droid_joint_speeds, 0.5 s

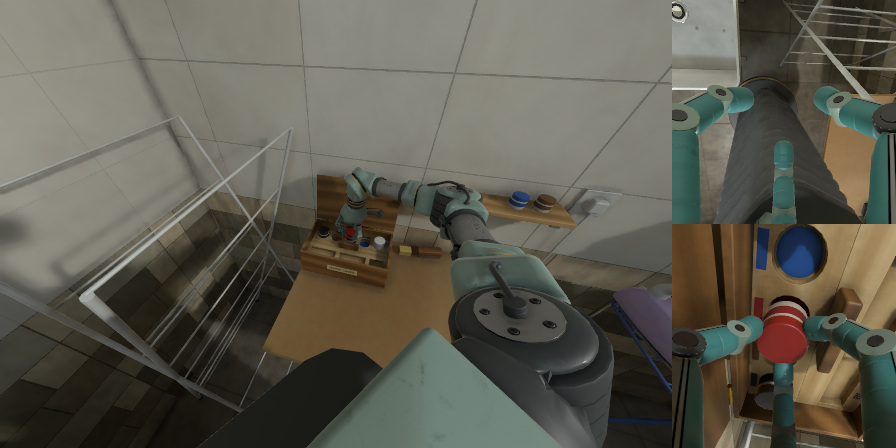R joints 61 58 -70 74 -134 90 64, 540 -477 118, 12 -3 -99, -26 96 -6, 36, tips 0 -27 146, 22 12 146, -22 12 146. L joints 146 65 -101 129 -103 123 2, 332 299 515, 26 0 -97, 91 -34 24, 55, tips 0 35 147, 30 -18 147, -31 -18 147. Torso joints 496. Base. Head -38 42. Camera 91 -52 718, 58 -46 -67, -61 -79 0

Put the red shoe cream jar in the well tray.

[-0.03, -0.02, 0.01, -0.03, 0.00, -0.04, 0.00, 0.85, 0.000, 0.000, 0.000, 0.000, 0.000, 0.000, 0.000, 0.000, 0.000, 0.00, 0.00, 0.00, 0.00, 0.00, 0.00, 0.00, 0.61, 0.000, 0.000, 0.000, 0.000, 0.000, 0.000, 0.000, 0.000, 0.000, 0.000, 0.000, 0.000, 0.000, 0.00, 0.00]
